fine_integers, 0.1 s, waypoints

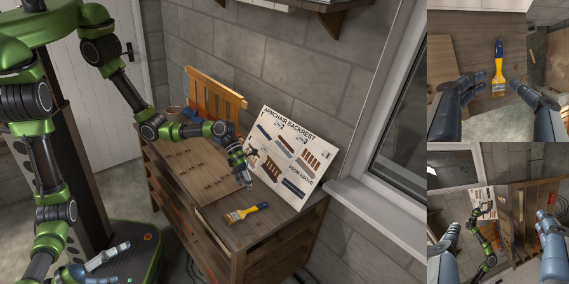R 403 -459 218, 65 67 -35, -29 -21 -93, 126, tips 0 -75 146, 12 74 147, -12 74 147. L 703 -10 126, 30 -13 -95, 49 -83 26, 38, tips 0 29 145, 12 -27 147, -12 -27 147. Base. Camera 712 -810 901, -14 80 -59, 99 17 0
40288,-45947,21758,-17940,7925,-4637,12610,0,-7490,14557,1151,7367,14672,-1152,7367,14672,70295,-994,12597,28002,8014,3746,3830,0,2852,14517,1152,-2697,14671,-1151,-2680,14652,0,0,0

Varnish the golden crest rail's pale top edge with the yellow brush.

40235,-45924,21791,-17961,7902,-4654,12610,0,-7483,14560,1152,7360,14675,-1151,7360,14675,71420,-3022,11506,29854,8374,758,3751,0,2853,14512,1152,-2656,14665,-1151,-2685,14647,19,-17,-2
